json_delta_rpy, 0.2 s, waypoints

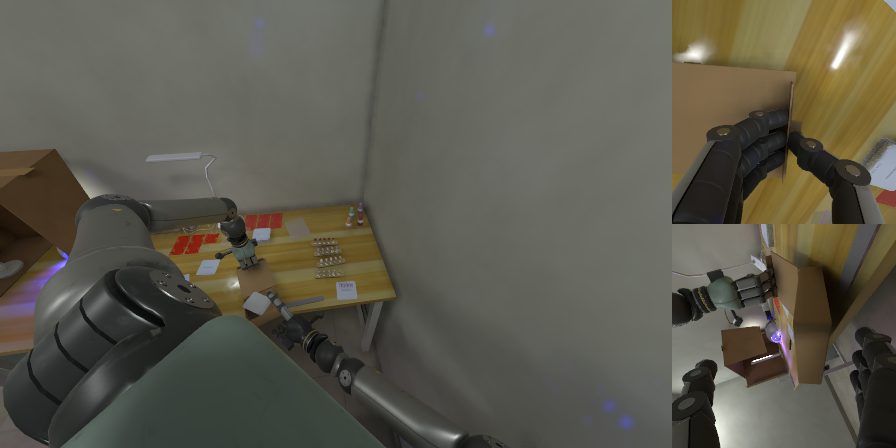R 269 404 861, 3 97 -24, -16 -23 -96, 126, tips 0 -75 145, 23 74 147, 0 74 147, -23 74 147. L 361 675 814, 5 9 -99, 44 89 10, 0, tips 0 11 145, 23 -5 146, 0 -5 146, -23 -5 146. Camera 120 54 1573, 58 43 -69, 60 -80 0

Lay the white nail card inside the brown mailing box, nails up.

{"right": {"position": {"x": -0.1, "y": -0.1, "z": 0.5}, "rotation": {"roll": 0.2, "pitch": -0.4, "yaw": 0.1}, "thumb": {"thumb_x": 0.0, "thumb_y": 0.1, "thumb_z": 0.0}, "index": {"index_x": 0.0, "index_y": -0.1, "index_z": 0.0}, "middle": {"middle_x": 0.0, "middle_y": -0.1, "middle_z": 0.0}, "ring": {"ring_x": 0.0, "ring_y": -0.1, "ring_z": 0.0}}, "left": {"position": {"x": 18.2, "y": 19.7, "z": 6.7}, "rotation": {"roll": 2.1, "pitch": -1.1, "yaw": -3.0}, "thumb": {"thumb_x": 0.0, "thumb_y": -5.9, "thumb_z": -1.9}, "index": {"index_x": 0.0, "index_y": 2.7, "index_z": -1.2}, "middle": {"middle_x": 0.0, "middle_y": 2.7, "middle_z": -1.2}, "ring": {"ring_x": 0.0, "ring_y": 2.7, "ring_z": -1.2}}}
